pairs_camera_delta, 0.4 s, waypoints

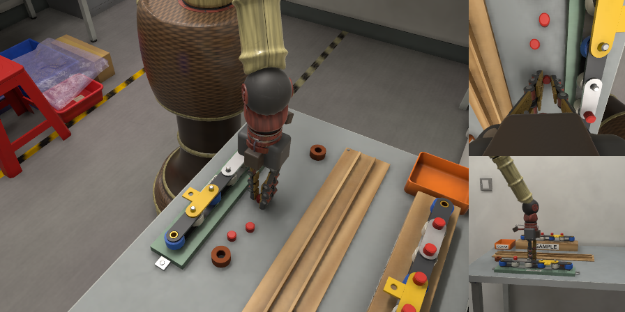R 57 83 867, 1 70 72, -84 -38 38, 17. Base. Camera 1481, -1 -70 -72

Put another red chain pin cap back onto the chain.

position x=-10 y=-26 z=-20 rotation rx=-0.1 ry=+0.0 rz=+0.0 grip=-9 | base forward=+0 left=+0 turn_left=+0.0
